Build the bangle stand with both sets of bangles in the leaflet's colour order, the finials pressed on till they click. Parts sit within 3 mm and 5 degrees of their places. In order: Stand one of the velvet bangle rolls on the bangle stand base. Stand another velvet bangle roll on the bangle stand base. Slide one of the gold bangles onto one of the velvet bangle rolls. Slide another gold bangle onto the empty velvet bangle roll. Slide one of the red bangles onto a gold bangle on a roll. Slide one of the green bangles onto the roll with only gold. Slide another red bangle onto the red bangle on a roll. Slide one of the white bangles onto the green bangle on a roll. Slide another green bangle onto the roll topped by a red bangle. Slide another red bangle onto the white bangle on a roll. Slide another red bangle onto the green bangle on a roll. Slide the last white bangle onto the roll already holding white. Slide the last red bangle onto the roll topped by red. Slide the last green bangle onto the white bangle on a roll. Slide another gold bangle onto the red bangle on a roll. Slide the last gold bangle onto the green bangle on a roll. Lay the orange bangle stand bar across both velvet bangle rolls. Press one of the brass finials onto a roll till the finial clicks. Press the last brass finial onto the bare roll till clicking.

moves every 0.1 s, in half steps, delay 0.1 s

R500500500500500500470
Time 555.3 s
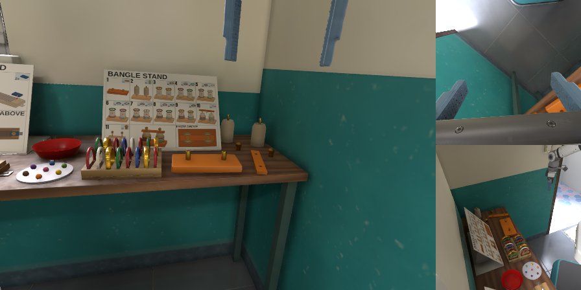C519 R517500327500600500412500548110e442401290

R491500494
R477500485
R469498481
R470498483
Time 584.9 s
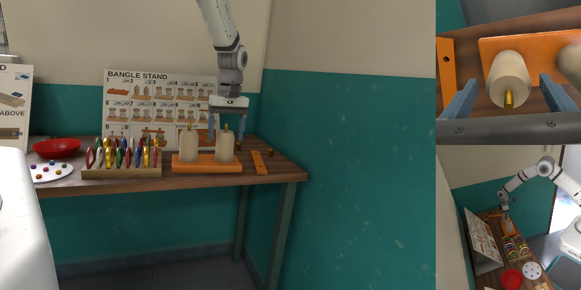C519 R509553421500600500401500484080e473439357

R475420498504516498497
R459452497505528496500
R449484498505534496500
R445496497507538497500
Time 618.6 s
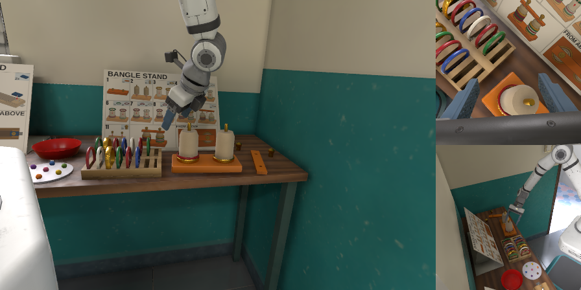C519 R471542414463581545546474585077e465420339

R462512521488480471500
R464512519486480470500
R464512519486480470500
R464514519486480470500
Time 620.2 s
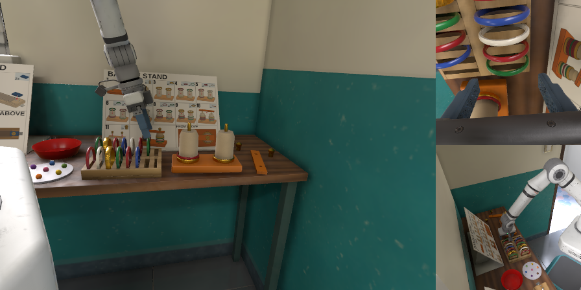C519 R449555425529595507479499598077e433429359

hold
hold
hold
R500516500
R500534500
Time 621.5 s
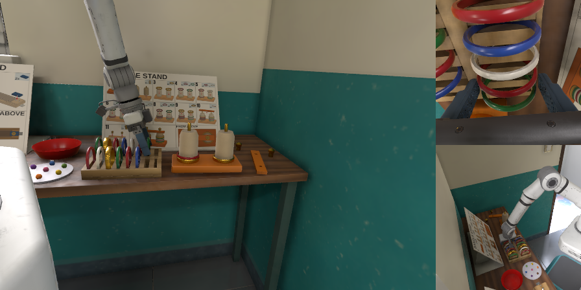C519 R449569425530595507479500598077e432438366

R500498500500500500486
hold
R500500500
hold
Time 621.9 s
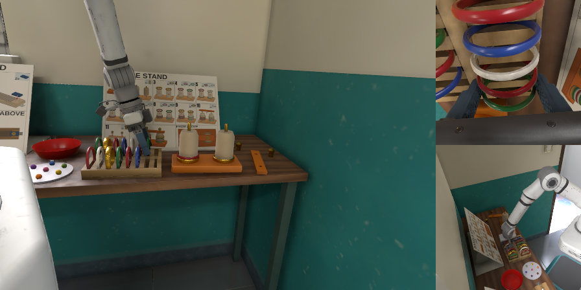C519 R449569425530595507479500598067e432438366

R500496500
R500478500
R500452500
R501424498
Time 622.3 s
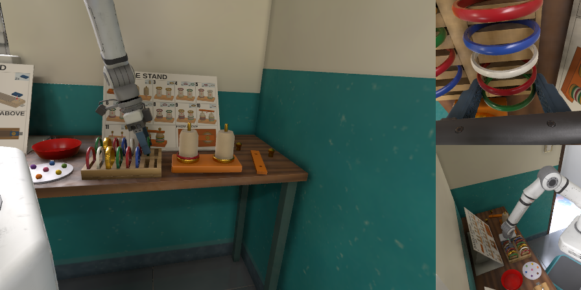C519 R449567425530595507479500598067e432437366

R501408498501500503500
R511408498501504513500
R522420495502508523500
R529436495504512531500
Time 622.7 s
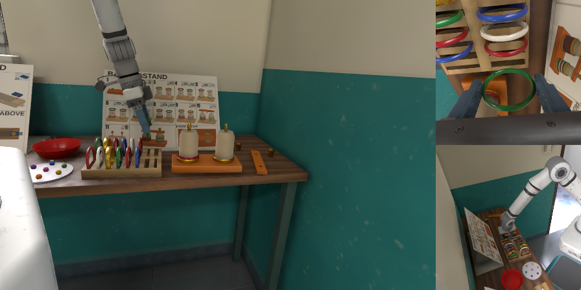C519 R450549425527596507480498598067e433426356

R532452495504514534500
R538462494506512535500
R544470495506512535500
R548476496506512535500
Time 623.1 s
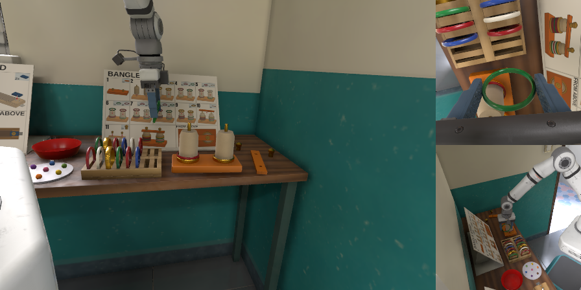C519 R457538424504600509490491599067e443420348

R551482495506512535500
R555490496506514535500
R558496495506514535500
R560498496506512535500
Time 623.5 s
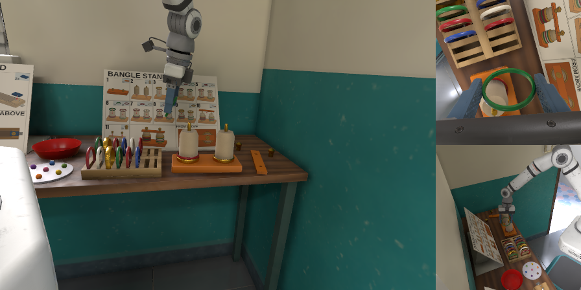C519 R468534423479597514502486599067e455420345

R563498496506512535500
R563498496504512534500
R563498496504512534500
R560500496506514535500
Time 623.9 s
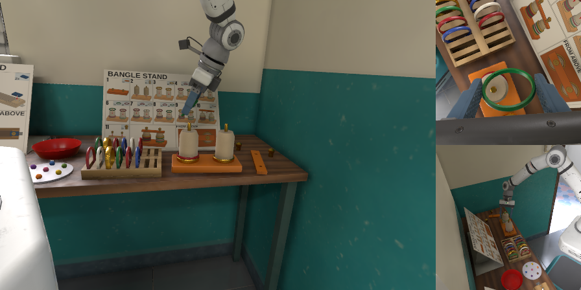C519 R481533422456588521515484598067e469426346

R557500497506514535500
R554500497506512535500
R550502497506512535500
R546504499506514535500
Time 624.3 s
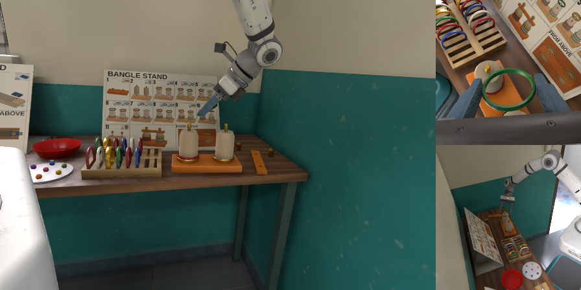C519 R494533421438573529528486595067e483436346

R540506500506514535500
R536508500506512535500
R533508500506512535500
R531510501506512535500
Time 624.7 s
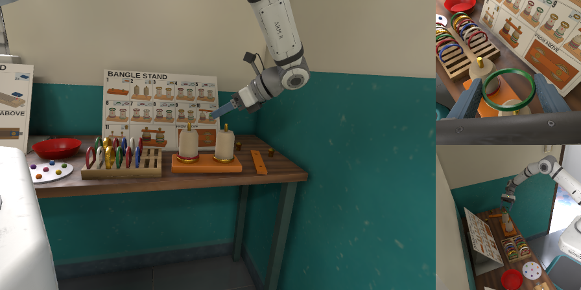C519 R503535421424553538540492591067e494448346

R526510500506512530500
R519508500504510524500
R513504502502506516500
R506502502502504508500
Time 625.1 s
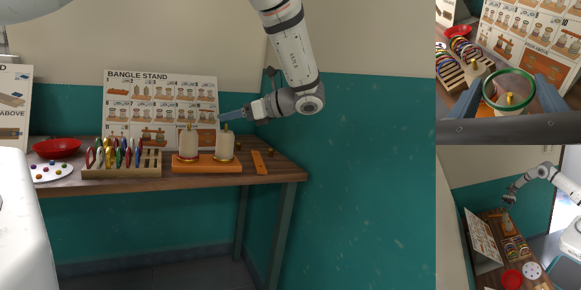C519 R509537421418534546549499587067e502459346

hold
hold
hold
R494516501
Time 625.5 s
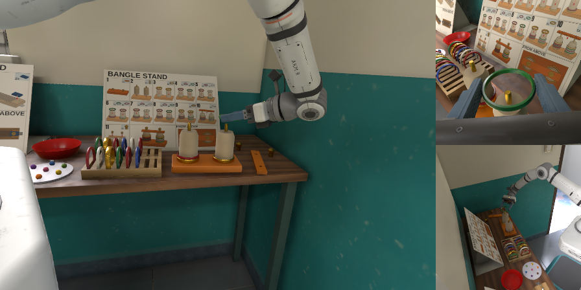C519 R510537421418530548550500586067e503461346

R489536502
R489548502
R492552502
R494556501
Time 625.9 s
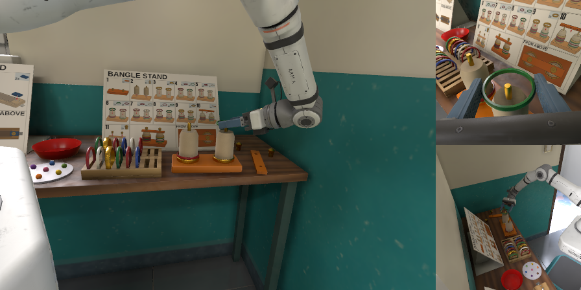C519 R508543422418530548550500586067e504464348

R497562501
R500566500
R501568498
R500556500
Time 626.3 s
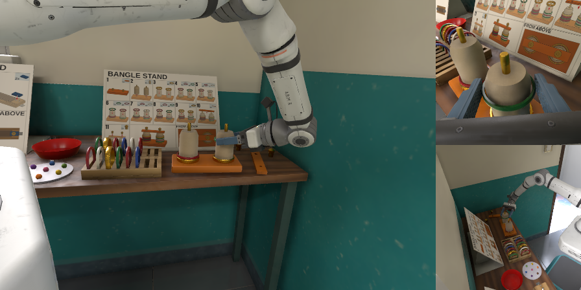C519 R508557422418530548550500587067e506474350

R500538500
R500518500
hold
hold
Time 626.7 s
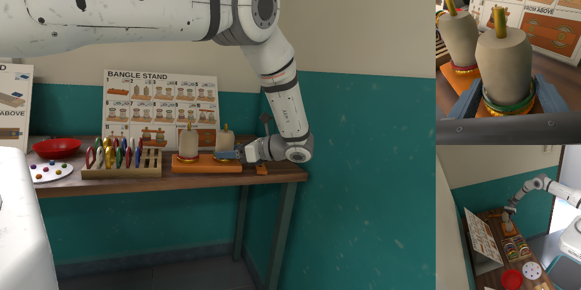C519 R508566422418530548550500587067e507481351

hold
R498500499500500500510
hold
hold
hold
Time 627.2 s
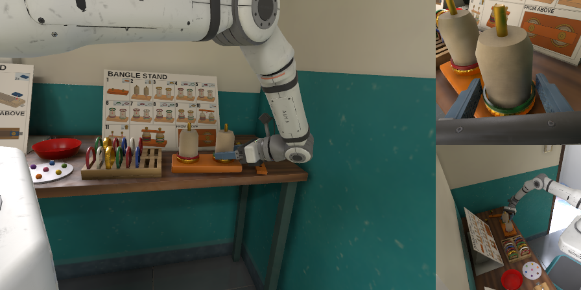C519 R508566422418531548550500586075e507481351

R508488495
R519470489
R532446480499500497500
R542424472499498494500
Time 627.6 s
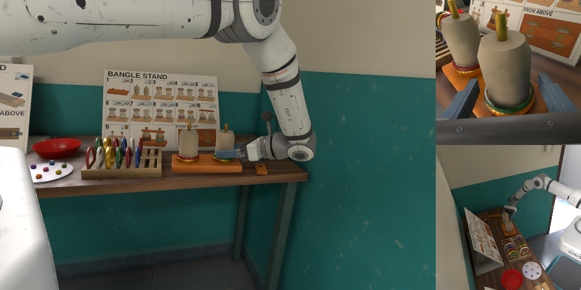C519 R510563421418531548550500586077e508479350

R536416474497494486500
R512424482495490475500
R488438492495488468500
R472452496495486463500
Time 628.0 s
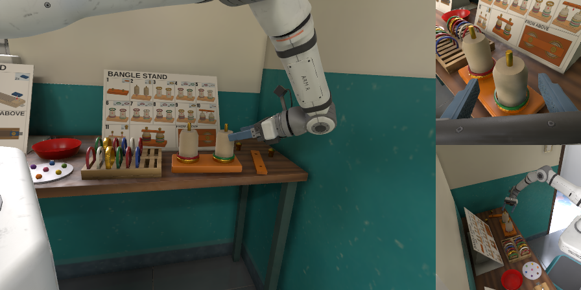C519 R516547416420540544547496588077e506465345

R460464500494486462500
R448474502492486464500
R436486506492486464500
R425496508494486462500
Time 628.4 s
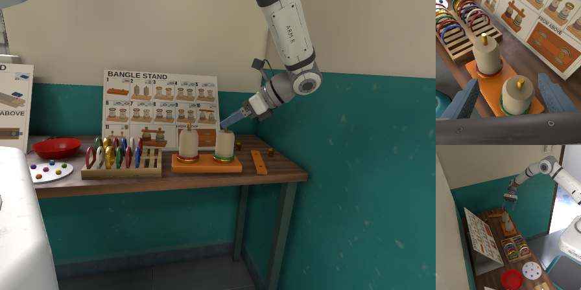C519 R508539416430562535536489593077e495446345

R417502510495486463500
R412504510495486463500
R412506510492486464500
R411506511492486464500
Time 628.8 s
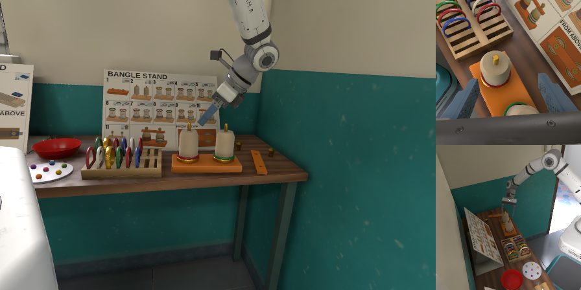C519 R491539418447581525523485596077e478432346

R413506512494486462500
R414506511494486462500
R414508511494486465500
R419510511494486465500
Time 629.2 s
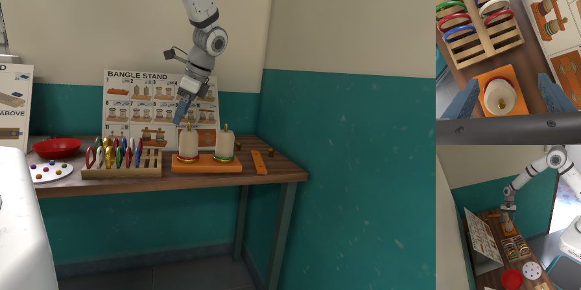C519 R472540420469594517508485599077e460424347

R429514511495486463500
R435520508495488463500
R443528506495488463500
R451534506492486464500
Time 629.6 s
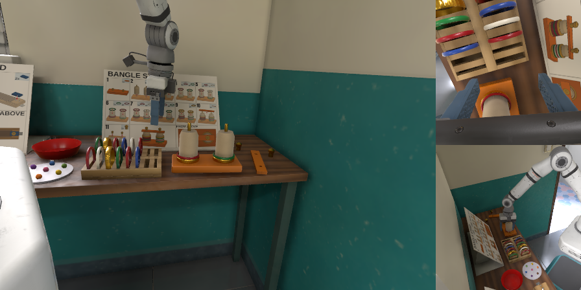C519 R455544422494599511495489599077e445421350

R458538506492486464500
R466538504494488465500
R473534501495490471500
R480526501497492479500
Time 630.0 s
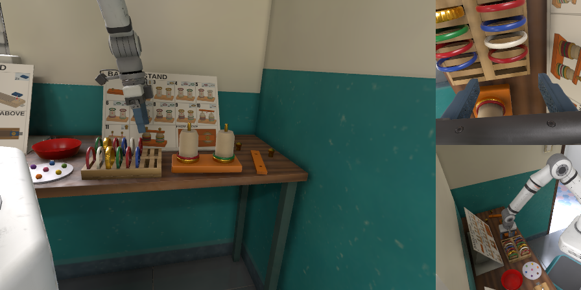C519 R446552423520598507483497598077e433426356

R489516502499494487500
R497506501500498493500
R500500500
hold
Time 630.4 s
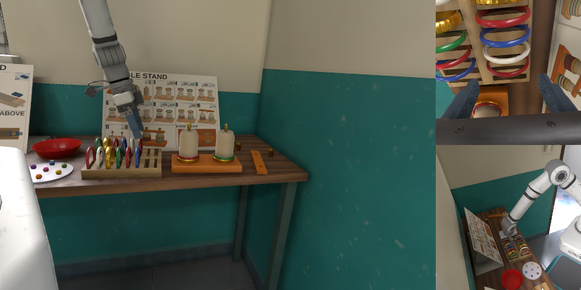C519 R443556424530595506478500598077e429429359

hold
R500514500
R500532500
R500546500
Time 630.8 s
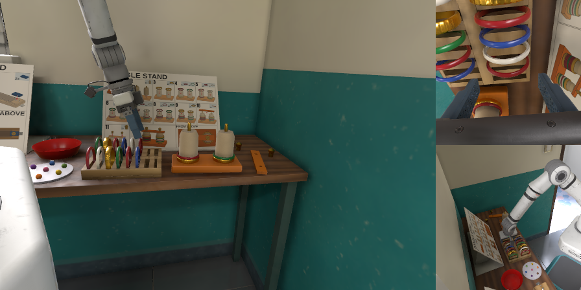C519 R443556424530595507479500598077e428430360

R500550500
R500542500
R500530500
R498518499
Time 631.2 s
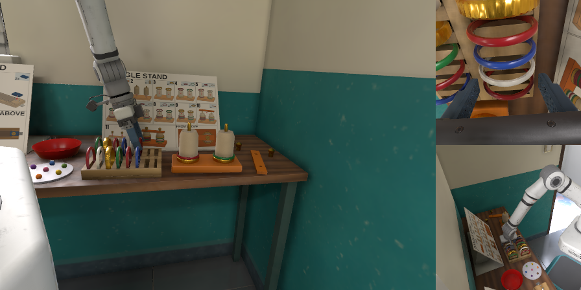C519 R443566424531595506479500598077e428436365

R500510500
hold
hold
R499500497499500502486
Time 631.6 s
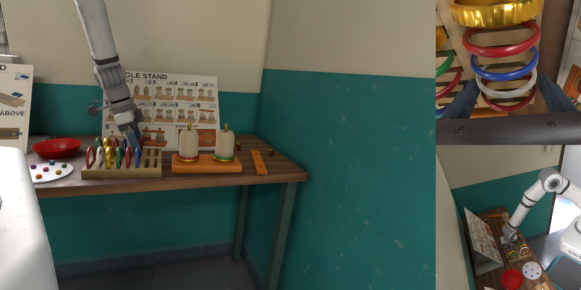C519 R443569424531595507479500598077e428438366

hold
R500500500500500500500
hold
R500496500
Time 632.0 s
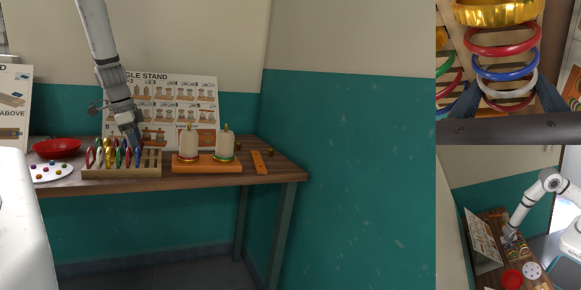C519 R443569424530595506479500598067e428438366

R500474500
R500448500
R500420500
R501404498501502503500
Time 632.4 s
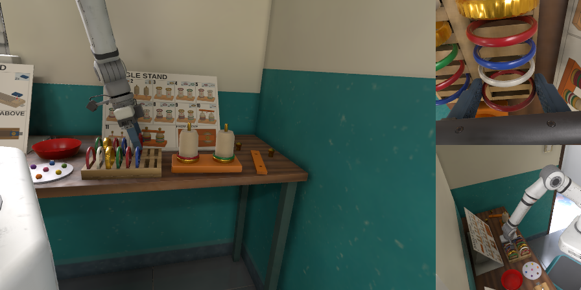C519 R443564424530595506479500598067e428434363

R508408495506508513500
R513424492510514521500
R517442492511518527500
R517454492512520529500
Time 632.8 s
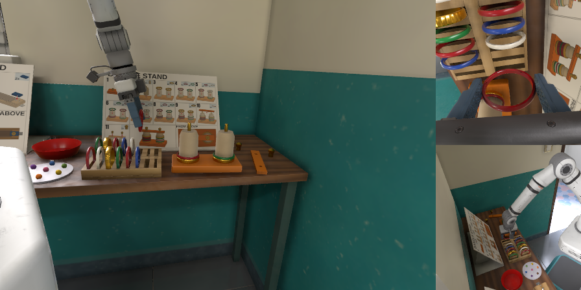C519 R444545423522597509484494599067e432422352

R520464492514520530500
R523470491515520531500
R525476490514520530500
R530482491514520530500
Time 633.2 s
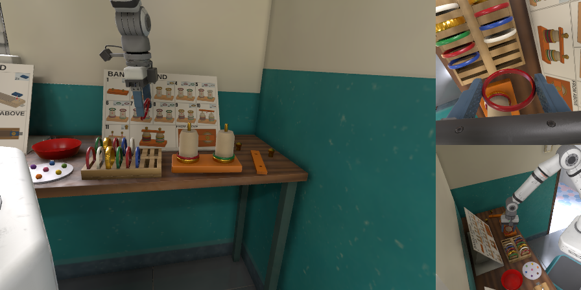C519 R449537421502599517501483599067e439416343

R532490492514520530500
R533494490514520530500
R534498491514520530500
R536498492514520530500
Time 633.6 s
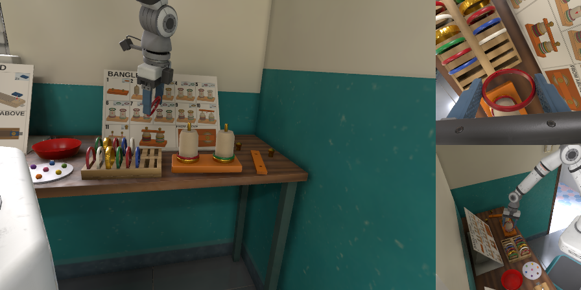C519 R455534419483595528521476595067e447414338

R536498492514518530500
R536498492515518531500
R536498492515520531500
R536498492514520530500
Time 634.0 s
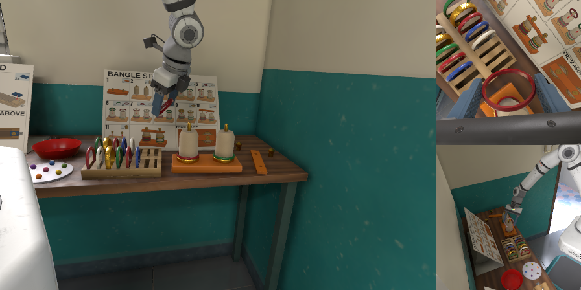C519 R463534417467585541540473588067e456415337

R533498493514520530500
R532500495514520530500
R531500496514520530500
R528502497514520530500
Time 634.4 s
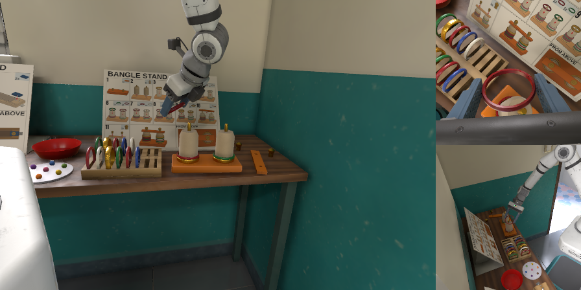C519 R471533416456571555558476578067e465418336

R525504498514520530500
R523506498514520530500
R522508500514520530500
R519510500514520530500
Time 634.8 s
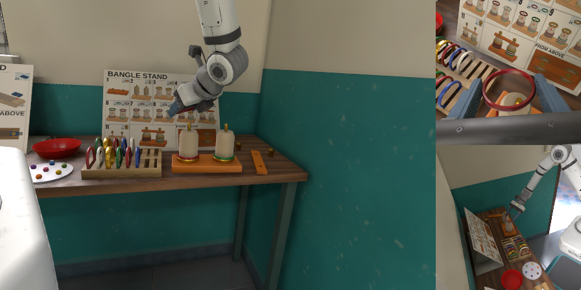C519 R477534415451555568574484566067e474423337

R516510501515518529500
R516508501513518528500
R513506499510514521500
R510504499507510514500
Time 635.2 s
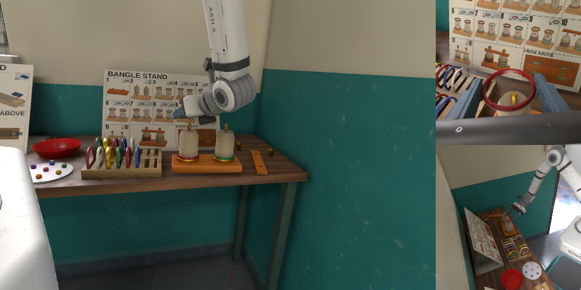C519 R481536416451537579584496554067e483430340

R504502501
hold
hold
hold
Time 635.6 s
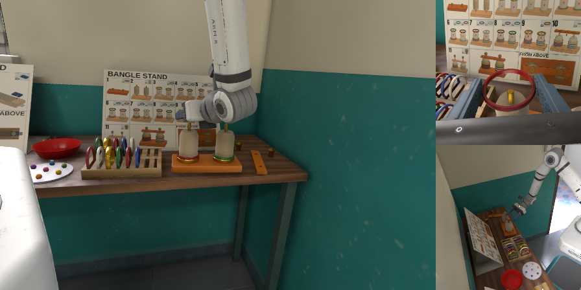C519 R482537416453531583587499550067e485433341

R497516505499500502500
R495534511
R494546513
R496550509
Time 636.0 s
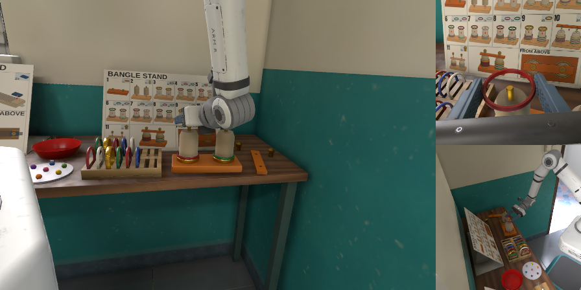C519 R481542417453531582587500550067e486436343

R498552503
R500556500
R500562500
R500564500
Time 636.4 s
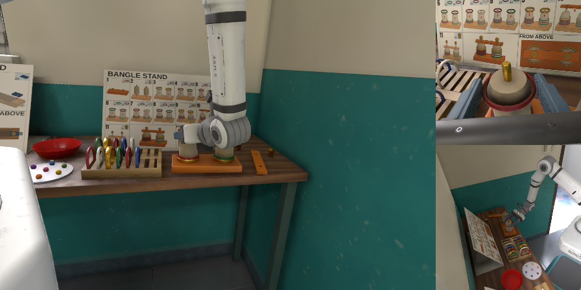C519 R481554418453531582587500550067e490445349

R500552500
R501536498
R499518497
hold
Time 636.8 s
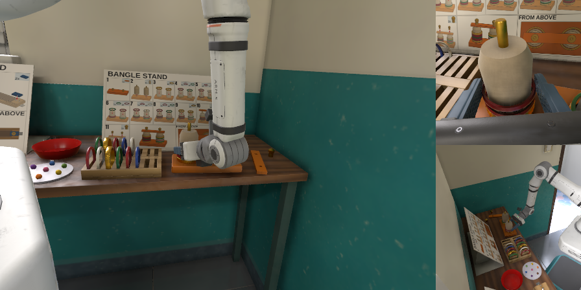C519 R481564418453531582587500550067e493455353

hold
hold
R500498500500500500510
hold
R500500500
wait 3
